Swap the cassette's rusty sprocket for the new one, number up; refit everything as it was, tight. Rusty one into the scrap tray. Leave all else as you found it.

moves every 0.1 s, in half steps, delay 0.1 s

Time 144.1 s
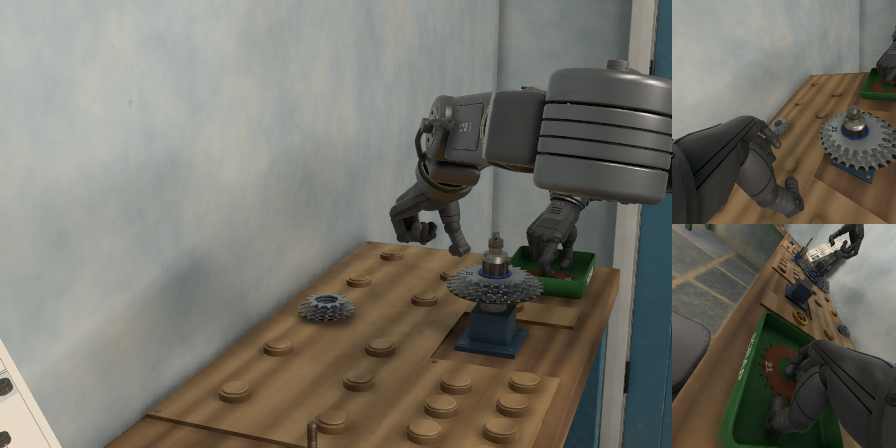C516 R586623602500600500432500427020t513516591i514560592m505538552r492536547l482535542e668551630 L527584515521596516559500420027t513487591i513434592m505463563r492466555l482467550e547531416

R492416495500502500500i500501500m500500505l500499503 L448502533e475494547
R483414492500508500500m500500505r500498505l501499505 L446504534e475498547
R460428485500518500500t500501500m500500504r500500503 L446504534e476498548
R436448477500528500500m500499504r500500503l500499503 L446506534501498502500
R415466471500536500500r500500502 L447508536501496502500
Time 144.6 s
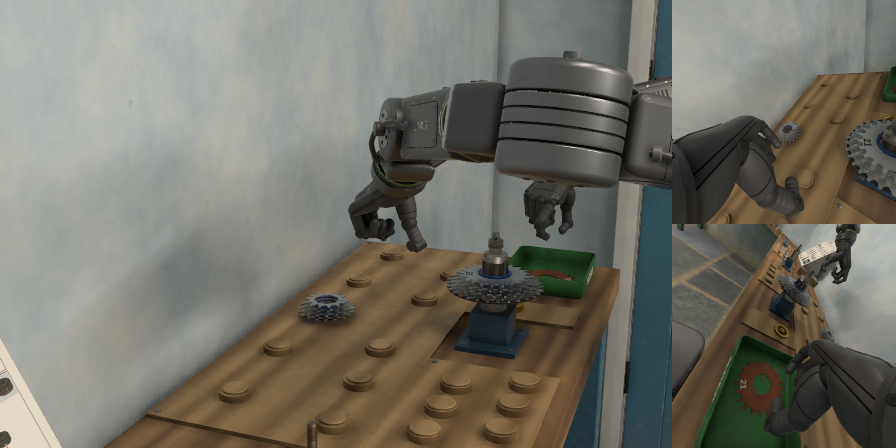C516 R583606601500600500429500430022t514515591i514563592m505537559r492534552l482533548e669550629 L516585523522596516559500419026t513487591i513434592m505463563r492466555l482467550e541530426

R403476467500540500500l500500501 L450510537501494502500
R398480466501542502500r500500502 L453514537501490502500
R396480464499544503500r500500501e391464500 L457518537501486502500
R398480463499544503500 L461522539501482502500e487496554
R399482465499544503500r500499501 L464524540501478502500e487496558
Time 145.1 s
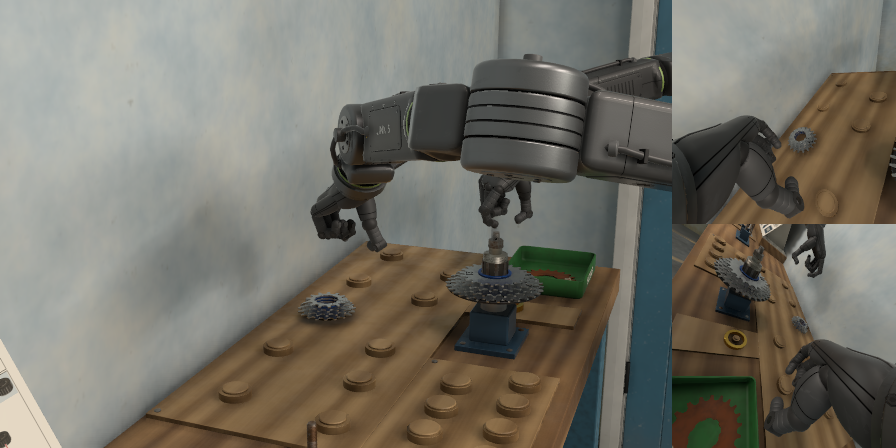C516 R561600594501600500411501454021t514516591i514563592m505536562r492534555l482533550e650544632 L504588532521596517563500423026t513487591i513434592m505463563r492466555l482467550e537532437

R398484463499544503500 L465526541502476503500
R396486464499544503500 L466528543502476503500
R394490461495542503500 L466528543502476503500
R392496460489540505500 L466528540499476503500
R390504458484540505500 L470530538499478503500
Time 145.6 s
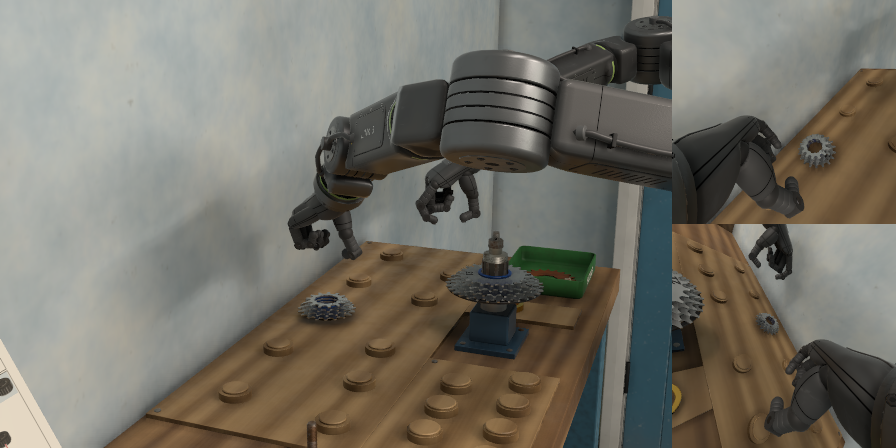C516 R538597586501600498401500486021t514516591i514563592m505536562r492533556l482533550e625537627 L495594541517596521576501434026t513487591i513434592m505463563r492466555l482467550e534532450

R390508458480540506500 L473532536501480502500
R392512457478538507500e402518444 L479536527501484502500
R391512455478538507500 L484538520501486502500
R398518458480534506500 L491538513e498516534
R410526463482532505500 L496538509
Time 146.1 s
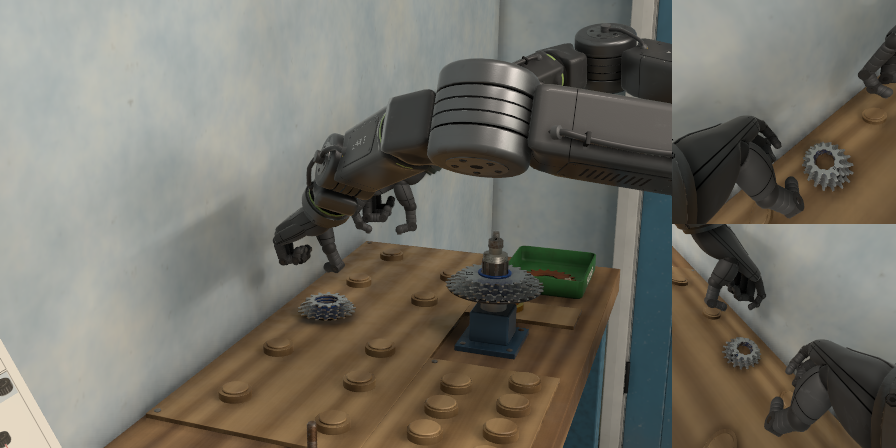C516 R513599577496599484401498516021t514516591i514563592m505536562r492533556l482533550e603539616 L489602549513596523584501446026t513487591i513434592m505463563r492466555l482467550e533535461

R434540471487524506500 L500534504501498502500
R459554481493516504500 L504530502
R482554490 L503522501
R495544496 L502514499
R500528500 L503508498
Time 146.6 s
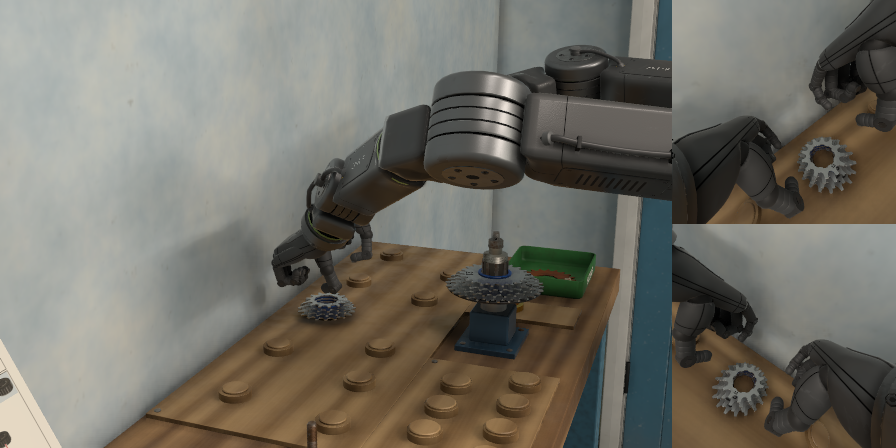C516 R498608570490597476405499533021t514516591i514563592m505536562r492533556l482533550e591548606 L488610551512596524585502448026t513487591i513434592m505463563r492466555l482467550e532539464

R502512499
hold
hold
hold
hold
hold
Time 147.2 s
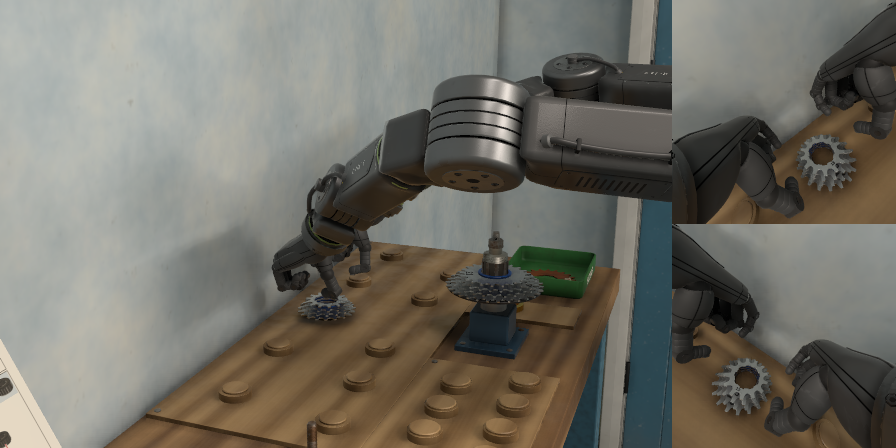C516 R498611570490597476406498533021t514516591i514563592m505536562r492533556l482533550e591549605 L488611550512596524585502448026t513487591i513434592m505463563r492466555l482467550e532539464

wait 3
R502512499t500496500i500504500 L503512498
R502528499 L503526498500498500500
R502540499500498500500e492520491 L504540500e496540505
R500542500 L503542501500498500500e497542507
R502538499 L504538500500498500500e498534508
R501530497 L504530500e500526507
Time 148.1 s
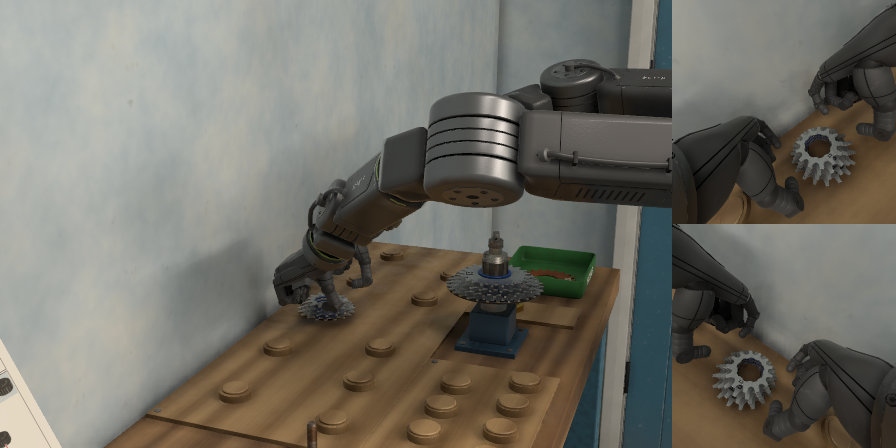C516 R498617570490597476405498532026t514513591i514566592m505536562r492533556l482533550e590552604 L488617550512596524586502448026t513487591i513434592m505463563r492466555l482467550e532544465

R501520494 L507520503
R500514493 L509514506
R501508490 L508506509
R500502488 L508502509
R500498488 L508500509
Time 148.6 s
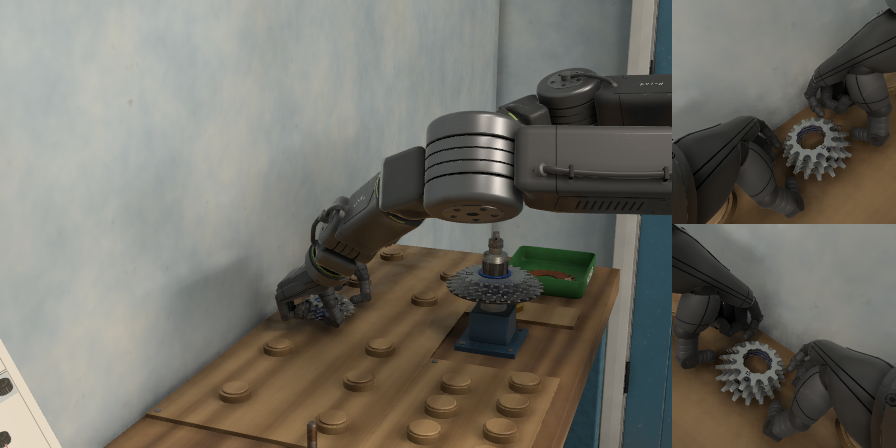C516 R497622569490597476405498532026t514512591i514566592m505536562r492533556l482533550e589555603 L489622551512596524586502449026t513487591i513434592m505463563r492466555l482467550e532548466

R498498489 L508498509
R498498489 L507498507
R499498491i500499500 L509498506t501500500
Ri500499500
R500498493
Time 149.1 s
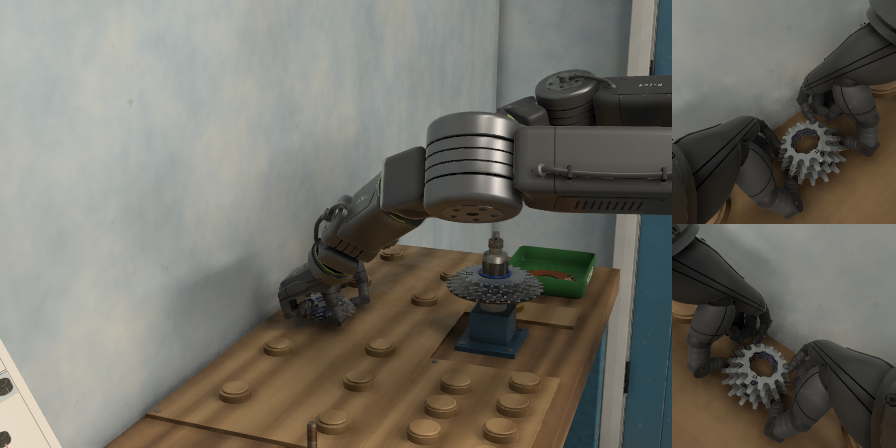C516 R497622568490597476405498532027t512512591i513568592m505536562r492533556l482533550e588555602 L490622553512596524586502449027t511488591i513433591m505463563r492466555l482467550e532548467

Rt502500499 Lt503500500
Ri500498499
Ri500497499 Lt504500500
Rt502501500i500498499
R501496494t502505500i501495499m500500499r500501498l500500499 L507498503
R501494494t502509499i501491498m500500497r500500497l500500498 L507496503t504500500i500502500
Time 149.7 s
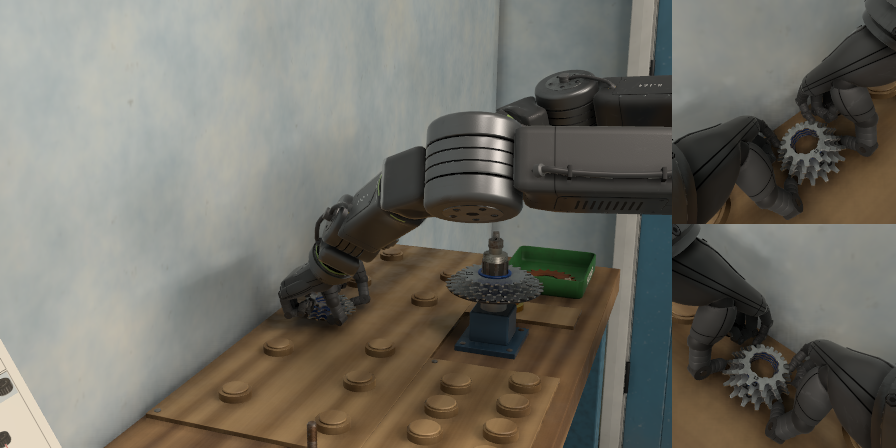C516 R497622567490597476405498532028t511512590i513568591m505536562r492533556l482533550e588555601 L490622553512596524586502449028t512488591i513433591m505463563r492466555l482467550e532548467

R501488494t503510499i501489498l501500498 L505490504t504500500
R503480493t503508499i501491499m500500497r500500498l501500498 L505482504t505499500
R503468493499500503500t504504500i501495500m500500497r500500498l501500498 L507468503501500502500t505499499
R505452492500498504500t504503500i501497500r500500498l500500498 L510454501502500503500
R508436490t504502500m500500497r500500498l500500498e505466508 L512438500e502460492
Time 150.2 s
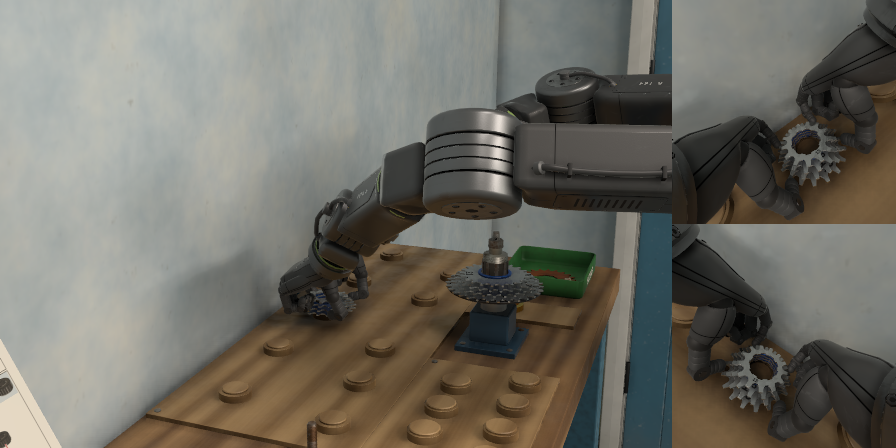C516 R497619568489596476405498532024t509515590i513566592m505536557r492534552l483533546e589553603 L490618553511596524586503449028t513488591i513433591m505463563r492466555l482467550e532545466

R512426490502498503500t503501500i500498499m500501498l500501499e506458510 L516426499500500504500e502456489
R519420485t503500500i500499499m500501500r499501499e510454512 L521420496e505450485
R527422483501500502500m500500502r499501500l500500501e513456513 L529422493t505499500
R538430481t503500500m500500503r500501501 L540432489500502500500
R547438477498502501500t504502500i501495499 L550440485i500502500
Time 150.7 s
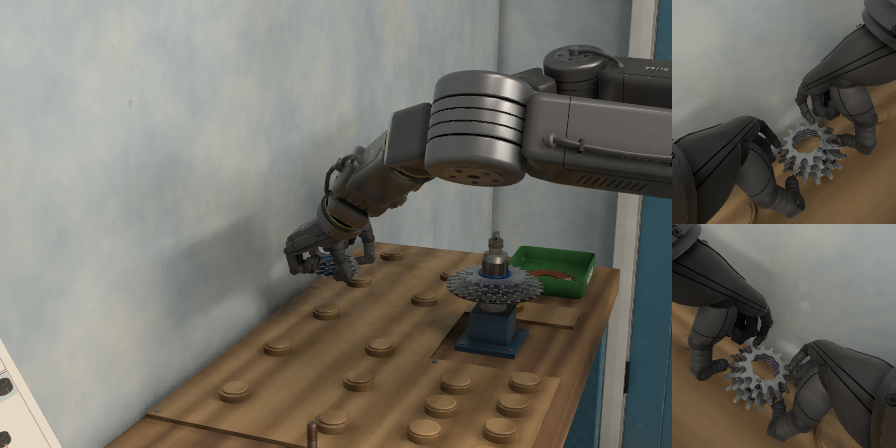C516 R500603566488597477405495532027t510514590i513569592m505537557r491534550l482534546e593543607 L494603552509597525586505449027t514488590i513433591m505463563r492466555l482467550e533535460

R557450473t503505499i501492498m501500500 L559452481t503499500
R562458470500502500500t503507499i501491498m500500498r500501498l500501499 L564458478499502498500
R566462470t503505500i501493499r500500499 L569464478499504498500
R568464469500502500500e524472515 L570466477t502499499e510472467
R568464469i501492498e523472514 L570468477499504498500e511472469
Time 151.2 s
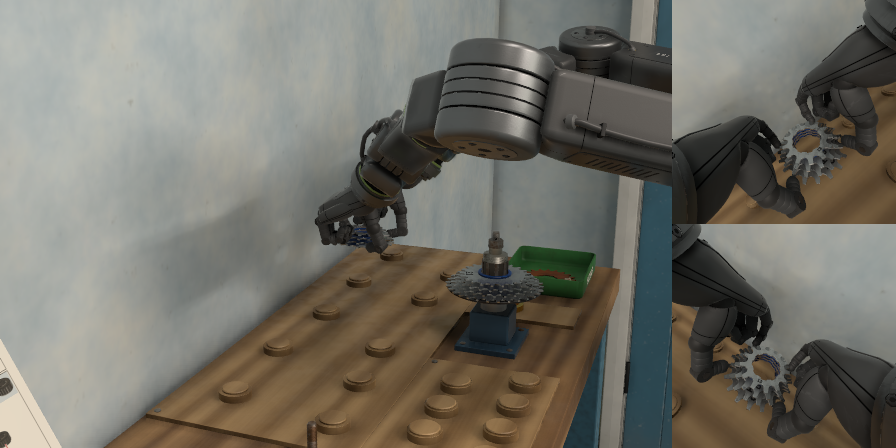C516 R513593561487596477406495534027t510513590i513569592m505537556r492535550l482534545e599538612 L506593547509596525585505448027t514488591i513434592m505463563r492466555l482467550e535528451

R568466469499502498500i501492498e521474510 L569468475499504498500e511474469
R568466469499502498500t503507499r500500499e519476512 L570468477e512476471
R568466469t503505499i501493498 L568468476499504498500e512476471
R568466469500502500500 L569468478e513478475
R566468470t503506499i501492498m500500499 L569470478499504498500e513480475
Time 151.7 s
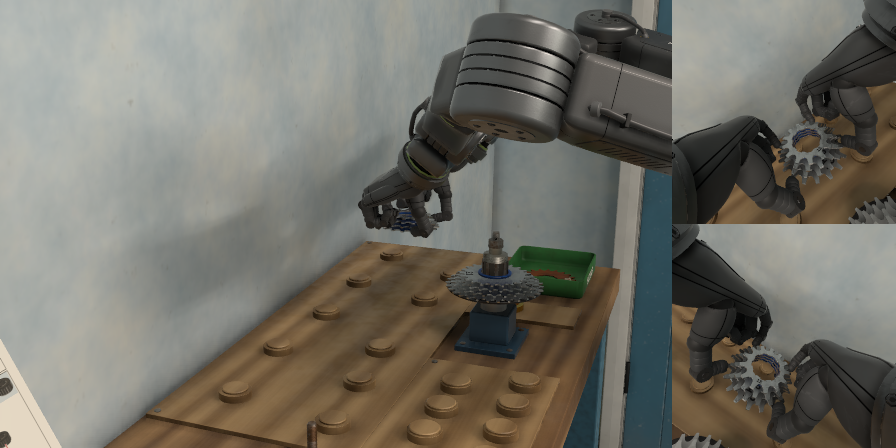C516 R526587556486596477407495536027t510513590i513568592m505537556r492535550l482534545e603533614 L519586542509596525584506446027t514488590i513433591m505463563r492466555l482467550e537523445

R566474470t503505499i501493498m501500500 L569476478t503499500e511482476
R564480471m500500501r500500501 L566482477e510484482
R563486472l500499501 L566488477i501503499e509488487
R560490471 L564492478t502499500e507490488
R558496472m500500501r500500501e504480495 L563498479e506494491
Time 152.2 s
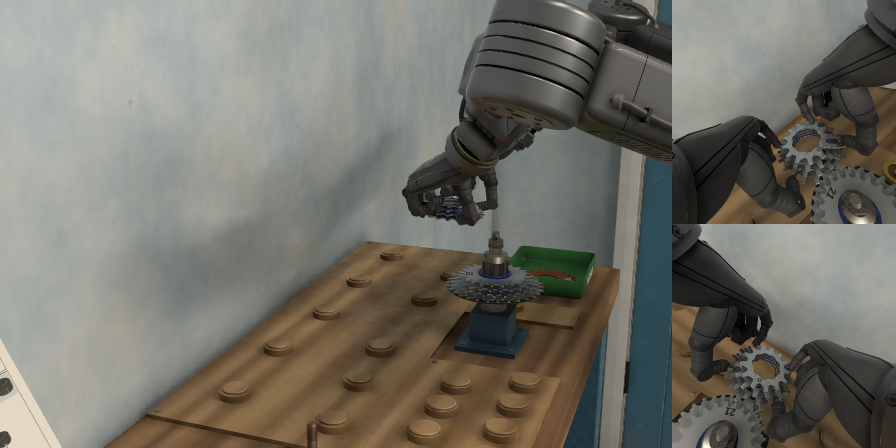C516 R540582550486596477407495537027t510513590i513569592m505537556r492535550l482534545e607529616 L533581536510596524583505445027t514488590i513433591m505463563r492466555l482467550e540520440

R555502475499500498500e504472491 L558504482t501499500e502496496
R545512478e499476491 L550512485
R534522483e495482489 L539522490499502498500
R522532486498500497500e490488488 L525534494
R511538491e486498490 L515540498498502497500
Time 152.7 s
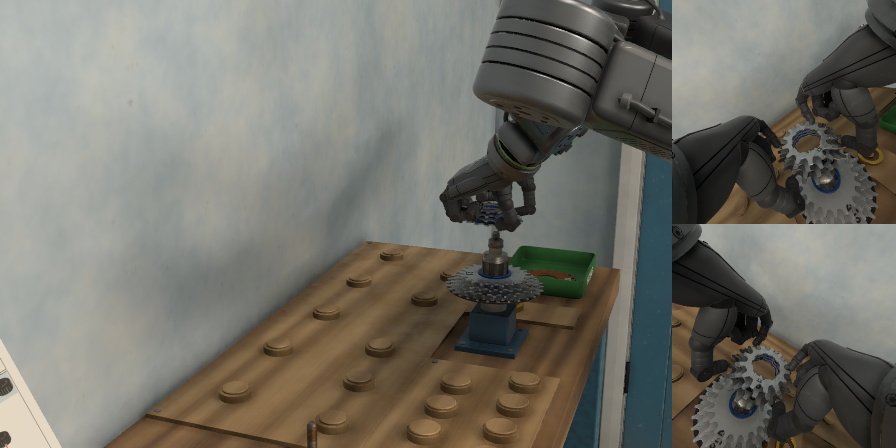C516 R551583546486596477407495537027t510513590i513569592m505537557r492535551l482533546e608524615 L544583532510596524583505445027t514488591i513433591m505463563r492466555l482467550e540519438

R506536494 L510538501
R502532496499498498500 L508534502
R502524496 L507526503
R502516496 L506516501
L506508501i501503500
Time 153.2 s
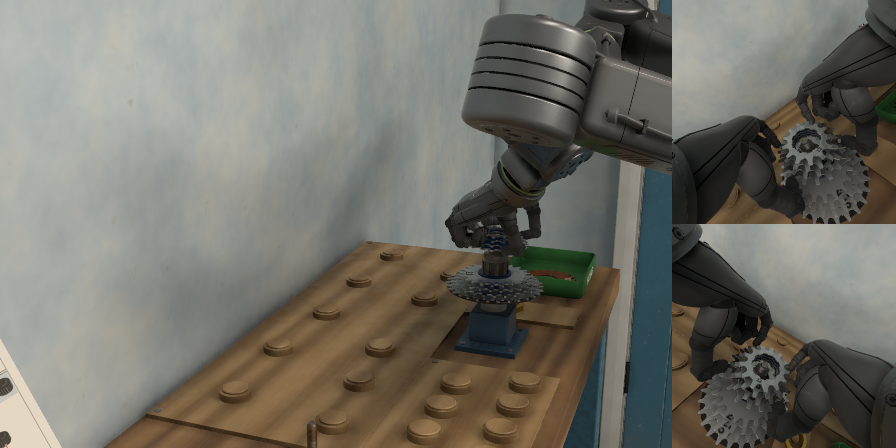C516 R553591545488596476407497537027t510513590i513569592m505537557r492535551l482533546e606526614 L545591531512596523583503445027t513488591i513433591m505463563r492466555l482467550e538524440

hold
Lt501498499
R500498496
hold
R500498496500500500500 L504500502500502500500
R501500494502508499500 L502502503502508499500t502499500i501504500
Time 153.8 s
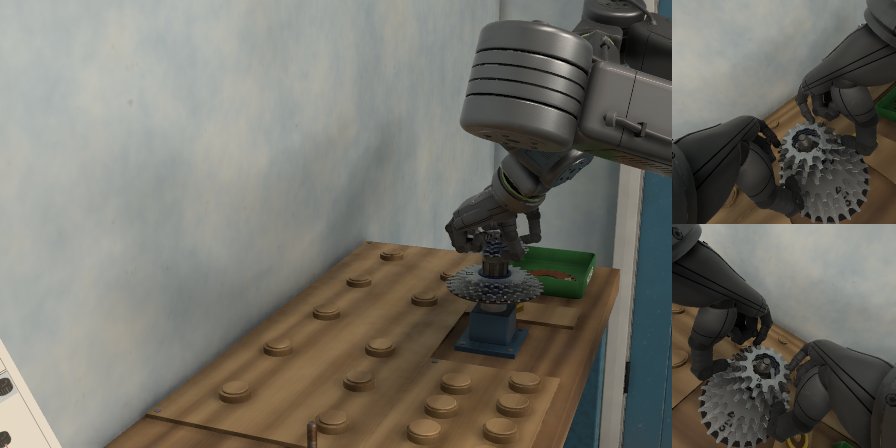C516 R553592545488596476407498537027t510513590i513569592m505537557r492535551l482533546e605527614 L545592531512596523583503445027t513487590i513433591m505463563r492466555l482467550e538525440

R502502492503514498500e477480475 L499504503503516498500
R502504492503514498500e476474470 L499508503503516498500
R502506492 L501510502
R501508494e488490481 L504512502502506499500
R502510496 L507512503
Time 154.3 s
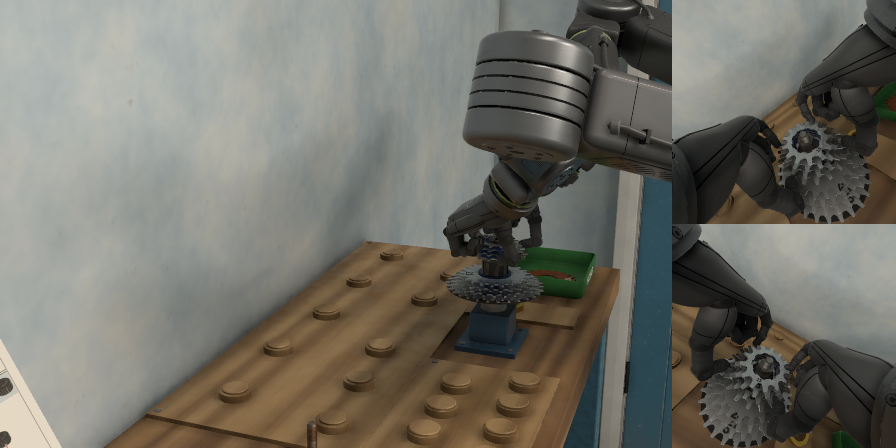C516 R553594544488597479410498544027t510513590i513569592m505537557r492535551l482533546e602524610 L545594531515596524579503439027t513487591i513433592m505463563r492466555l482467550e538527438

R501510497 L507512503
R500510496 L506512501t501499500
R500508496 L504510502
R500506496 L504508502
hold
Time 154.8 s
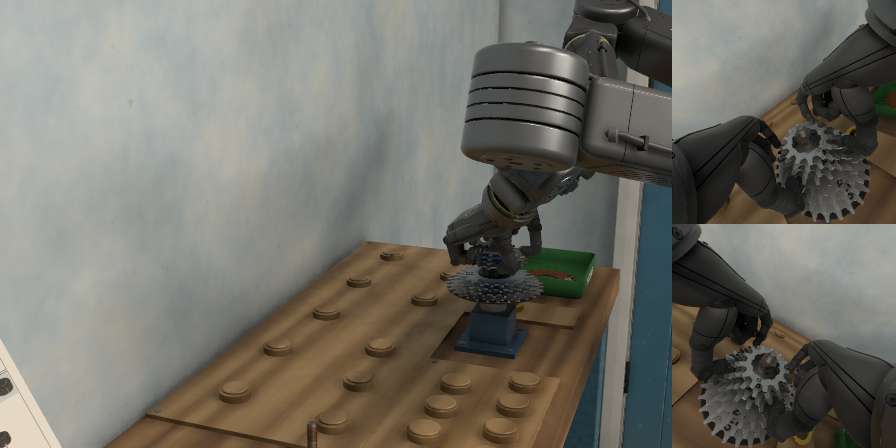C516 R553596544488597479410498544027t510513590i513569592m505537557r492535551l482533546e601524609 L545596531516596524578503438027t513488591i513434592m505463563r492466555l482467550e537529437

Lt501499500
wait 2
R500500496500500500500
L507502503
R501504497 L507504503
R501506497 L507508503
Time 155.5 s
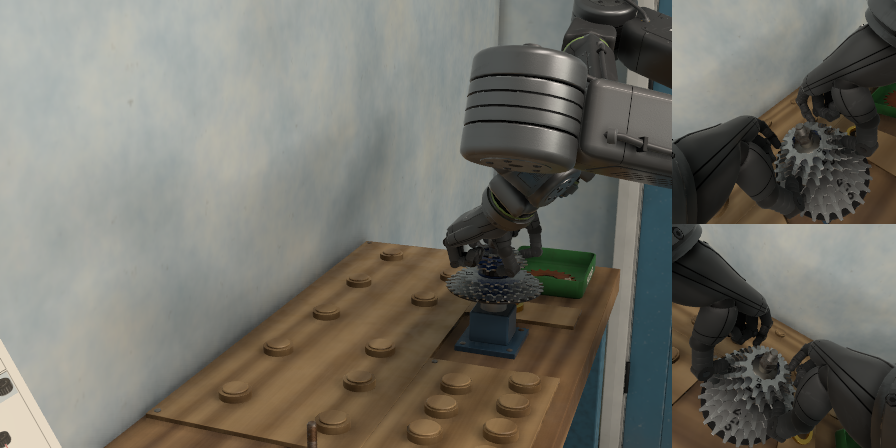C516 R553597544488597479411498545027t510513590i513569592m505537557r492535551l482533546e601525609 L544597531516596524578503438027t513488591i513434592m505463563r492466555l482467550e537529438

R501510497 L507510503i501503499
R500510496 L506512501
R500510496 L506510501
R500508496 L506510501499502498500
R501506497499500498500 L507508503
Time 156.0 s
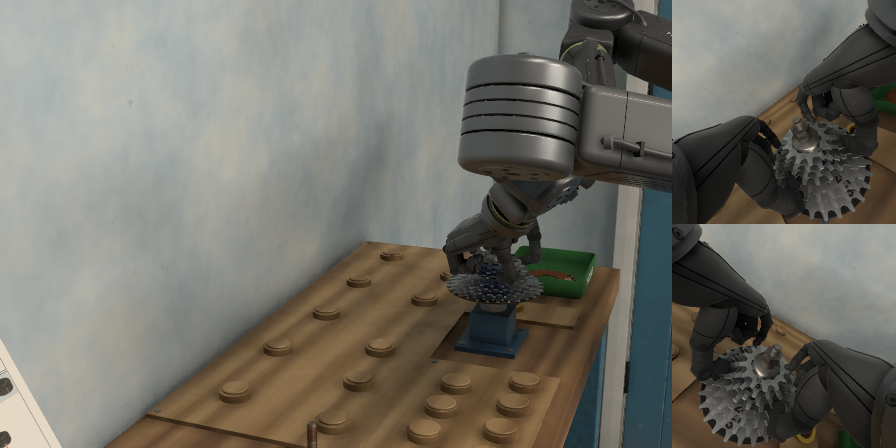C516 R553599544488597479411498545027t510513590i513569591m505537557r492535551l482533546e600526609 L544599531516596524578503438027t513488591i513434591m505463563r492466555l482467550e536531438

R501506497 L507506503t502499499
L506504501497500499500
R500502496499498498500
hold
L504500502500502500500
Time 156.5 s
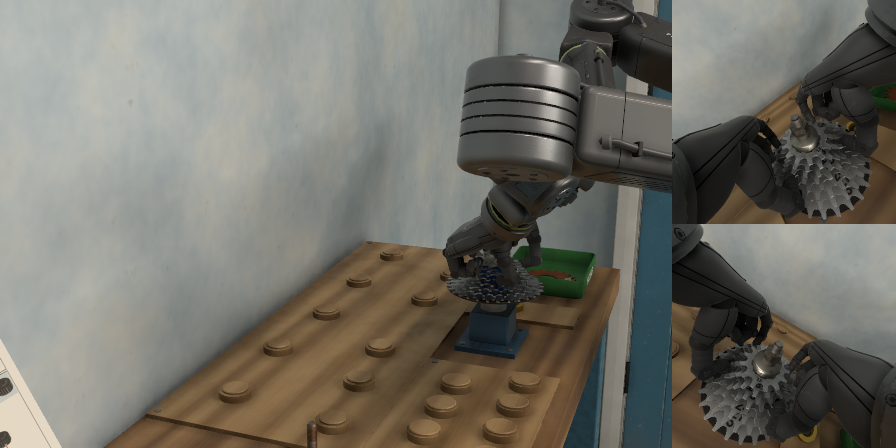C516 R553600544489597479411500545027t510513590i513569591m505537557r492535551l482533546e599527609 L545600531517596523579501438027t513487590i513433591m505463563r492466555l482467550e536532439

Le500494507
hold
Lt503500500
hold
R501500497t503504500 Lt501502500i500501500
R502500499t503502500i501494499m500500501r500500501l501500501 L503502501t501502501
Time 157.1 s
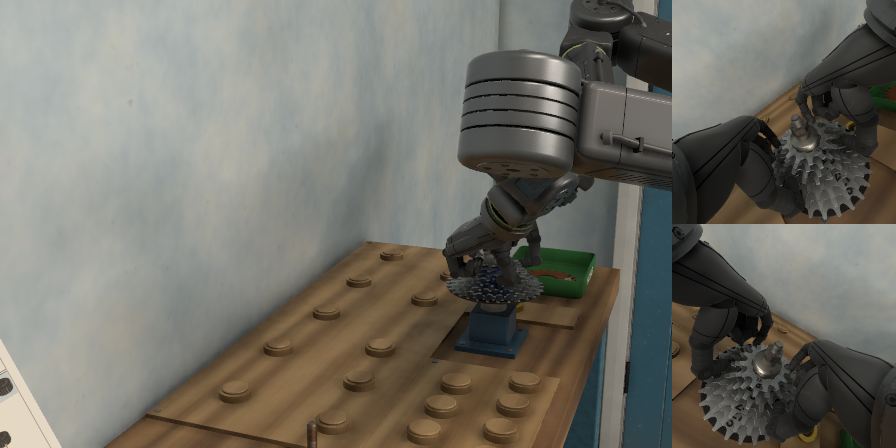C516 R553600544489597478411500545027t510513590i513569591m505537557r492535551l482533546e600527610 L545600531517596523578501438027t513488590i513434591m505463563r492466555l482467550e536531439

R504500502t503499500i501497500m500500503r500500502l501500503 L502502499t501503501
R507500507t502497500i500500501m500500505l500499503 L501502494i501500501
R509500511r500500502l500499503 L499500491t500502500i500499501
R511498514t501497500 L494498487t499502500
R511490517r500500502l500500501 L490492485i500498500
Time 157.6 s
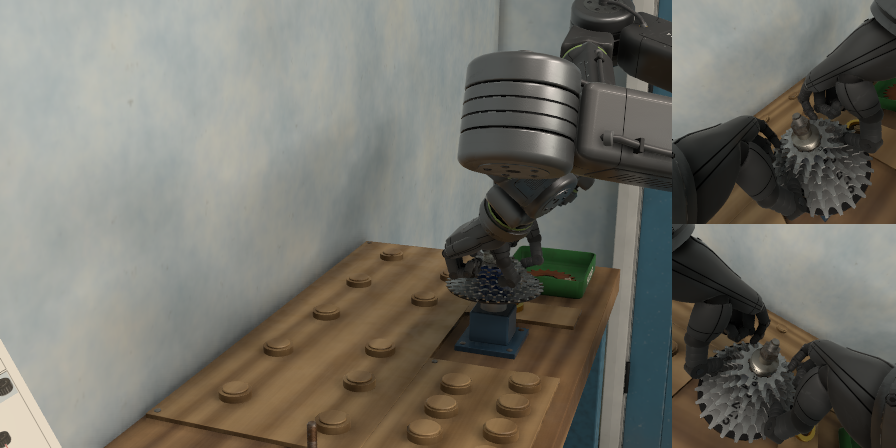C516 R554600546489597478410500544029t513511590i513569592m505537562r492535553l482532549e601528611 L544601531517596523578501438030t514490591i514433592m505463563r492466555l482467550e536531438

R510474515t500499500i500500499 L491474486t499500500
R506458510497502499500t500501500r500499501e530472514 L496458490497500499500t499499500i499499500
R506446506496500500500e533464507 L500444496494500499500
R504444502494500499500 L501442497494500499500
R503460501 L502458499
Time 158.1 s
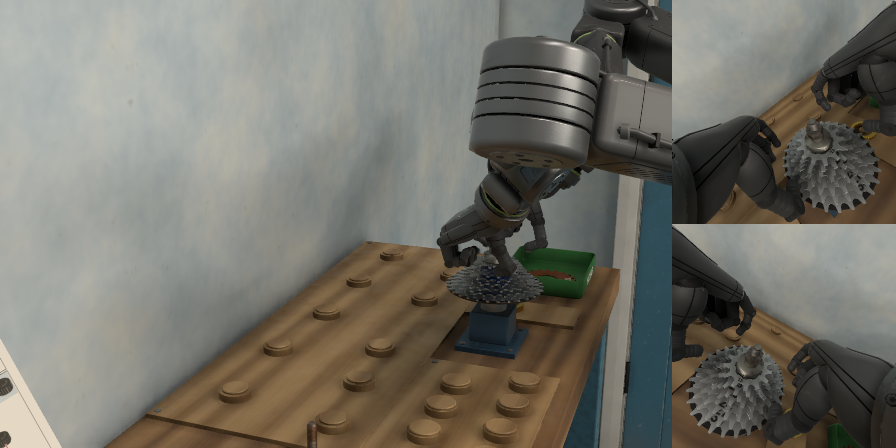C516 R555593548489597477410501545030t513511591i513569591m505537562r492534555l482532550e608522614 L542593528517596521578500438030t513490591i513431592m505463563r492466555l482467550e540524434

Rt500499500 L502478499
hold
hold
hold
R504500500i500500501
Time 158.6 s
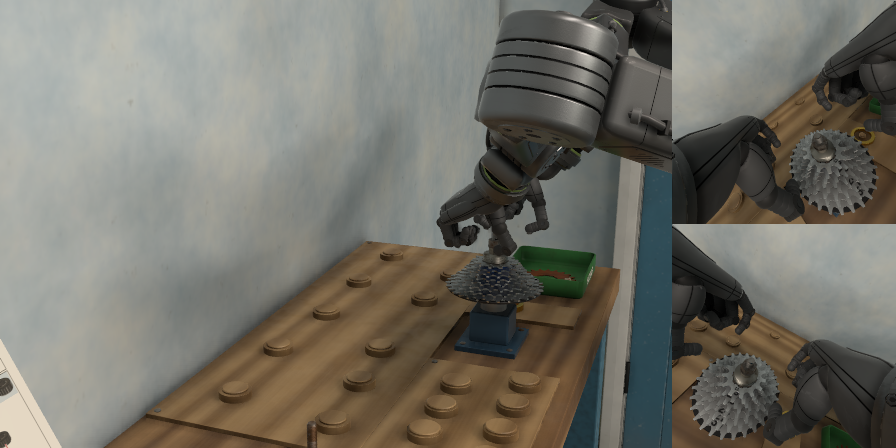C516 R555589548490596475410502544030t513510591i513569591m505537562r492534555l482532550e609521614 L542589528518596520578499438030t512490591i513431592m505463563r492466555l482467550e541523433

Rt501499503i500503505m500500504
Rt503494509i502509511m499503518
Rt500487512i502516512m498522536
Rt498483509i504515507m499543536
Rt499487503i505506502m501546521
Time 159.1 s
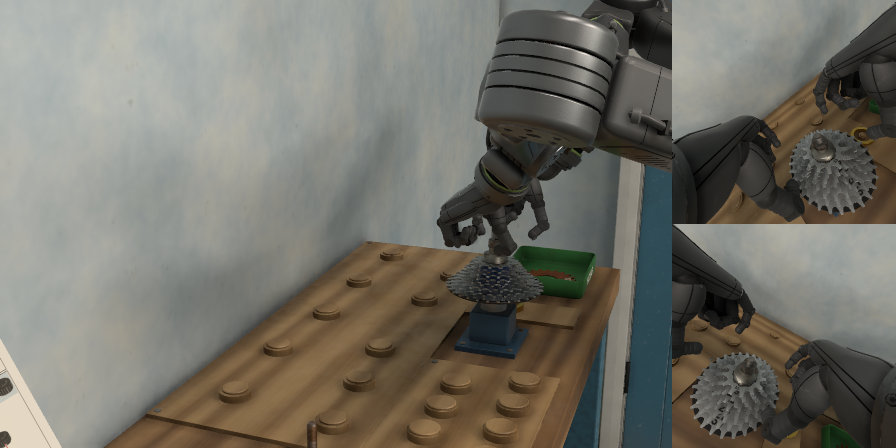C516 R556589548490596475410502544054t514500602i514584604m504548593r492534555l482532550e609521614 L542589528518596520578499438030t512490591i513431592m505463563r492466555l482467550e541523433

Rt499493500i505503500
Rm501515500
hold
hold
R502498503503496501500t500502501i500495501m500497500 L499498498
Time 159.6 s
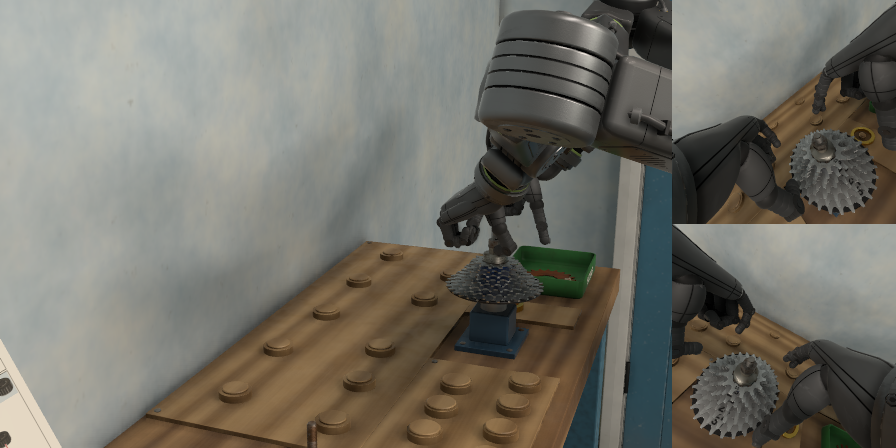C516 R556589548490596475410502544081t513490603i520589604m505589605r492534555l482532550e609521614 L542589528518596520578499438030t512490591i513431592m505463563r492466555l482467550e541523433

R503496508504490500500t500508501i500489501m500491500 L498498497500502500500
R506492513509480499500t500511501i500486501m500488500 L496498493500504500500
R507488519512472500500t500511501i500489500m500488500 L494496490500506500500e507494488
R510486522516468499500i500496500m500494500 L490494488500508500500
R509484525518464498500t500504499i500497500m500495500 L488492484500508500500
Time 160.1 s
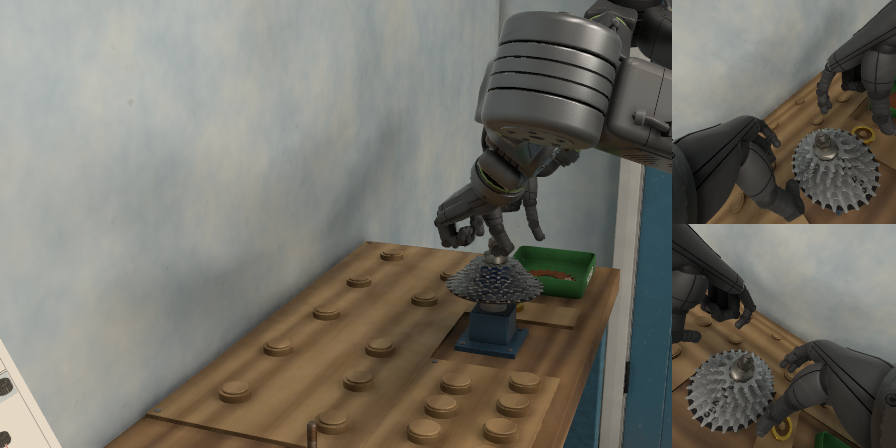C516 R556588551493598480405500533060t512502606i520573606m505576605r492534555l482532550e615520617 L541589527518596520576499436030t512490591i513431592m505463563r492466555l482467550e542522431

R509486525518462498500t500504498m500496500 L484492479500510500500
R509486525518462498500t500499500i500496500 L479492475501512502500
R509486525518462498500t500499500i500499500e538488511 L477490475501514502500e512514464
R509486525518462498500t500502500 L476490473501516502500e511522462
R510492522516462499500t501510500i500498500m500496500r500500499l500501499 L475488471500516500500e511522462
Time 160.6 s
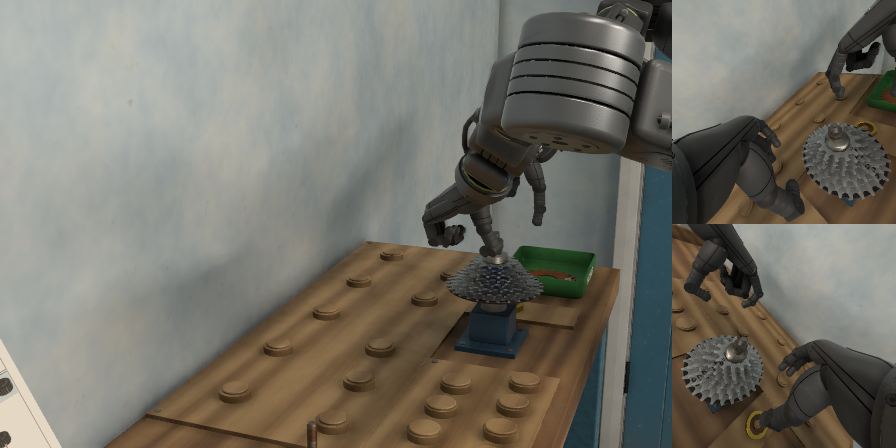C516 R558585558499600493400499504055t512504605i520570606m505572605r492534555l482532550e624517620 L536587522520596519570500429030t512490591i513431592m505463563r492466555l482467550e544524423

R508502521512462500500t500499500i500501500m501500500r499500500l500501500 L473488469500516500500
R505512516507460500500t500499500m500501500 L473488469500516500500
R504522514504460500500m500502500r500500501 L473490469500516500500
R504528510502458499500e513532517 L475490471500516500500
R504532510502458499500l501499500e510540520 L475490471501516502500
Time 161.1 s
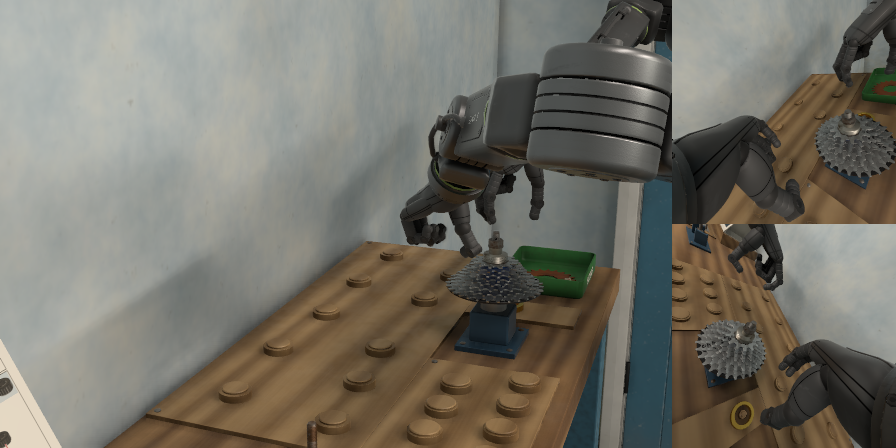C516 R559587562500600500404500473052t513507605i520571606m505571605r492534555l482533550e629521624 L530585515522596516561500421030t512490591i513431592m505463563r492466555l482467550e548528416

R503532508500458500500e509538518 L475488471501516502500
R504532510500458500500e504540514 L475488471500516500500
R504534510500458500500e504542514 L475490471500516500500
R503534508500458500500 L477490475500516500500
R503538508498462501500 L481492477499514503500
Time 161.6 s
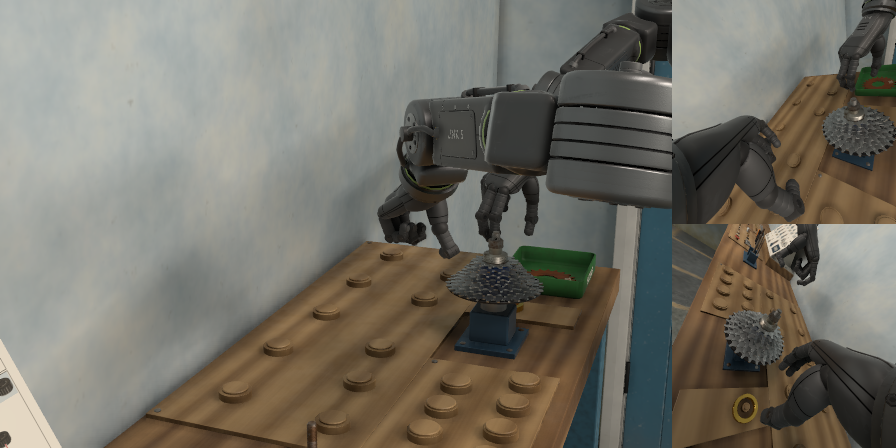C516 R559594564501600500416500446052t513507605i520571606m505571605r492533556l483532550e630528626 L525583509523596514551500414030t512490591i513431592m505463563r492466555l482467550e549531412

R502542506499466503500 L484492479500512500500
R503552505501476502500 L488494484500508500500
R504556502500484500500 L490494488500506500500
R503550501 L492496491
R503538501500498500500 L496496493500504500500
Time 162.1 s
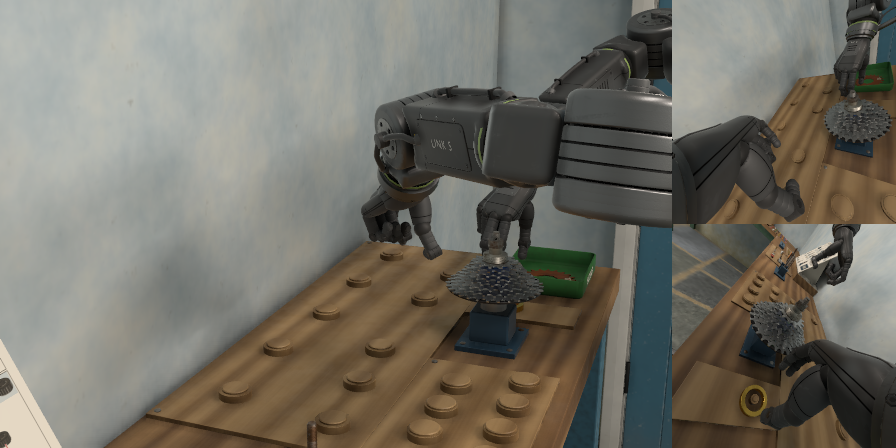C516 R560605565500600500431500428052t513507605i520571606m505571605r492533556l483532550e628535628 L521581505524596512544500410030t512490591i513431592m505463563r492466555l482467550e550533411

R503522501 L500498496500502500500
hold
hold
hold
R503508498
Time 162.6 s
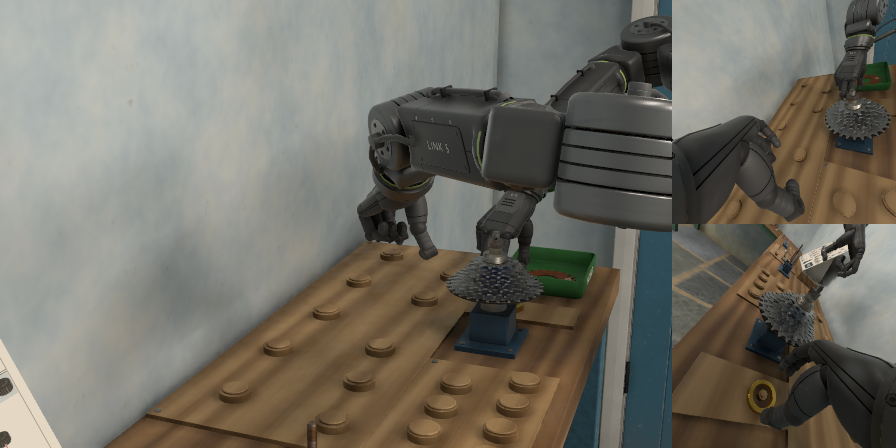C516 R560610565500600500431500427052t513507605i520571606m505571605r492533556l483532550e627538628 L520581504524596512543501410030t512490591i513431592m505463563r492466555l482467550e550534410

R503518498
R504532500e494526502
R504538500e495528503
R504536500e494528502
R504530500e493518500
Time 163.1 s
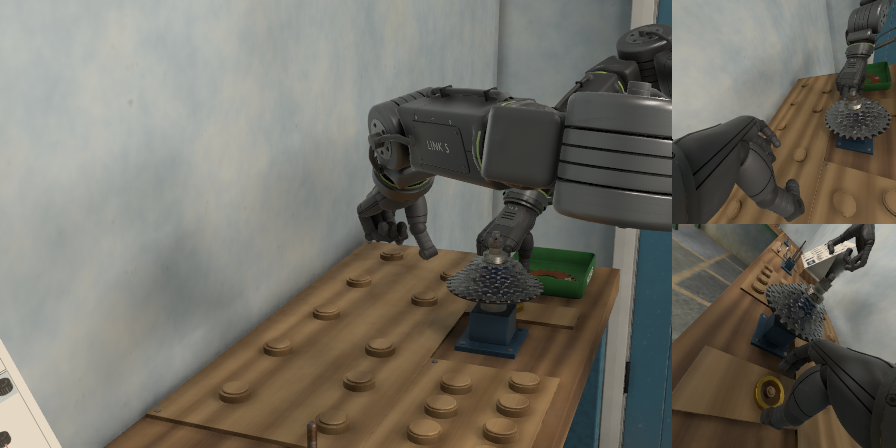C516 R560616565500600500431500427052t513507605i520571606m505571605r492533556l483532550e626541628 L520581504524596512543501410030t512490591i513431592m505463563r492466555l482467550e550534410

R503520501
R502514499
hold
hold
hold
